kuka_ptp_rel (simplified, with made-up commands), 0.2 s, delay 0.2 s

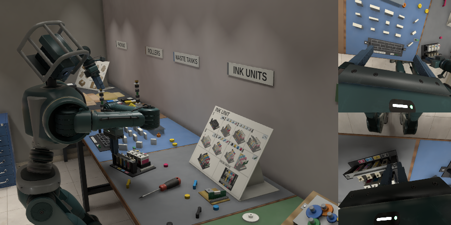R joints 86 11 -95 119 -96 87 -87, 277 24 73, -1 0 -100, -28 96 0, 15. L joints -1 85 47 121 109 -111 35, 316 387 319, 33 -16 -93, -2 -99 16, 110. Torso joints 369. Base. Camera -112 -1585 703, 38 89 -27, 92 -40 -4

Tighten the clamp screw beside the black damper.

R: PTP_REL {A1 0.64, A2 -0.04, A3 -0.50, A4 0.00, A5 0.41, A6 -0.58, A7 -22.36}
L: PTP_REL {A1 0.00, A2 0.08, A3 -0.01, A4 0.04, A5 0.05, A6 0.05, A7 0.07}
